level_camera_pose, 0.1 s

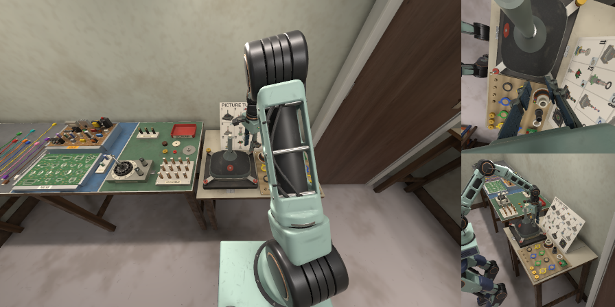R 98 584 567, 0 100 0, -50 0 87, 37. Base. Camera 752, 0 75 66, 100 0 0
R525646392500600500450500587037 B500500500

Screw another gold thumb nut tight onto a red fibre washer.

R536649385500600500420500560037
